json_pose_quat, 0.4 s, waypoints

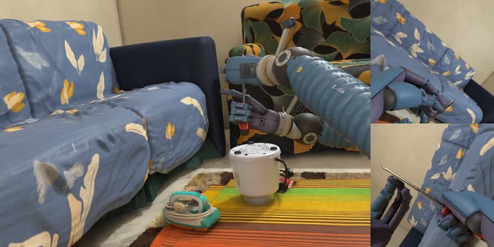R 698 66 484, 30 86 40, 94 -34 2, 0, tips 60 116 87, 22 38 62, 5 37 58, -11 36 60. L 680 6 572, 26 -96 -8, -96 -26 -6, 0, tips 14 -40 143, 23 -45 142, 6 -48 142, -10 -43 137. Camera 435 1004 638, 38 -90 -19, -92 -36 -12
{"right": {"position": [0.698, 0.066, 0.484], "rotation": [0.475, -0.441, -0.321, -0.690], "gripper": 0.000, "thumb": [0.060, 0.116, 0.087], "index": [0.022, 0.038, 0.062], "middle": [0.005, 0.037, 0.058], "ring": [-0.011, 0.036, 0.060]}, "left": {"position": [0.680, 0.006, 0.572], "rotation": [0.397, 0.571, -0.462, 0.551], "gripper": 0.000, "thumb": [0.014, -0.040, 0.143], "index": [0.023, -0.045, 0.142], "middle": [0.006, -0.048, 0.142], "ring": [-0.010, -0.043, 0.137]}}

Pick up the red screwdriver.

{"right": {"thumb": [0.061, 0.115, 0.088], "index": [0.022, 0.039, 0.059], "middle": [0.005, 0.038, 0.054], "ring": [-0.011, 0.036, 0.057]}, "left": {"position": [0.678, 0.013, 0.573], "thumb": [0.015, -0.041, 0.143], "index": [0.023, -0.048, 0.140], "middle": [0.006, -0.051, 0.141], "ring": [-0.010, -0.053, 0.137]}}
